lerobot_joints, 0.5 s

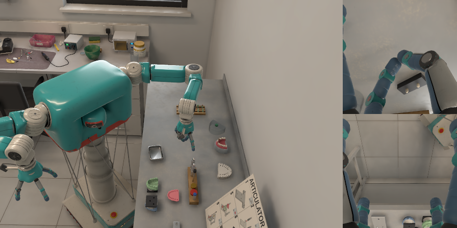R joints 74 110 -52 129 -63 93 131, 299 -405 198, 0 0 -100, 0 100 0, 126, tips 0 -73 123, 72 0 123, 0 72 123, -72 0 123. L joints 76 64 -62 108 -88 94 -43, 449 257 90, 1 1 -100, -23 -97 -1, 0, tips 0 6 122, 76 0 122, 0 -7 123, -76 0 121. Torso joints 395. Base. Camera 1079 -529 1142, -51 55 -66, 71 70 4
{"right_j1.pos": 74.0, "right_j2.pos": 110.3, "right_j3.pos": -52.3, "right_j4.pos": 129.1, "right_j5.pos": -63.3, "right_j6.pos": 93.3, "right_j7.pos": 130.8, "right_grip.pos": 100, "right_thumb_x.pos": 0.0, "right_thumb_y.pos": -72.6, "right_thumb_z.pos": 123.2, "right_index_x.pos": 72.4, "right_index_y.pos": 0.0, "right_index_z.pos": 123.3, "right_middle_x.pos": 0.0, "right_middle_y.pos": 72.4, "right_middle_z.pos": 123.3, "right_ring_x.pos": -72.4, "right_ring_y.pos": 0.0, "right_ring_z.pos": 123.3, "left_j1.pos": 75.6, "left_j2.pos": 63.7, "left_j3.pos": -62.0, "left_j4.pos": 108.3, "left_j5.pos": -88.2, "left_j6.pos": 93.6, "left_j7.pos": -42.9, "left_grip.pos": 0, "left_thumb_x.pos": 0.0, "left_thumb_y.pos": 5.6, "left_thumb_z.pos": 122.4, "left_index_x.pos": 75.6, "left_index_y.pos": 0.0, "left_index_z.pos": 121.9, "left_middle_x.pos": 0.0, "left_middle_y.pos": -6.9, "left_middle_z.pos": 122.5, "left_ring_x.pos": -76.1, "left_ring_y.pos": 0.0, "left_ring_z.pos": 121.4, "t1.pos": 394.9, "forward.pos": 0.0, "left.pos": 0.0, "turn_left.pos": 0.0}

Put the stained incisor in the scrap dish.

{"right_j1.pos": 74.0, "right_j2.pos": 110.3, "right_j3.pos": -52.2, "right_j4.pos": 129.2, "right_j5.pos": -63.3, "right_j6.pos": 93.4, "right_j7.pos": 130.9, "right_grip.pos": 100, "right_thumb_x.pos": 0.0, "right_thumb_y.pos": -72.5, "right_thumb_z.pos": 123.2, "right_index_x.pos": 72.3, "right_index_y.pos": 0.0, "right_index_z.pos": 123.3, "right_middle_x.pos": 0.0, "right_middle_y.pos": 72.3, "right_middle_z.pos": 123.3, "right_ring_x.pos": -72.3, "right_ring_y.pos": 0.0, "right_ring_z.pos": 123.3, "left_j1.pos": 77.9, "left_j2.pos": 51.8, "left_j3.pos": -66.1, "left_j4.pos": 122.6, "left_j5.pos": -91.3, "left_j6.pos": 92.3, "left_j7.pos": -3.1, "left_grip.pos": 0, "left_thumb_x.pos": 0.0, "left_thumb_y.pos": -2.5, "left_thumb_z.pos": 117.5, "left_index_x.pos": 75.6, "left_index_y.pos": 0.0, "left_index_z.pos": 122.0, "left_middle_x.pos": 0.0, "left_middle_y.pos": 5.7, "left_middle_z.pos": 115.0, "left_ring_x.pos": -76.6, "left_ring_y.pos": 0.0, "left_ring_z.pos": 121.2, "t1.pos": 394.8, "forward.pos": 0.2, "left.pos": 0.0, "turn_left.pos": 0.0}
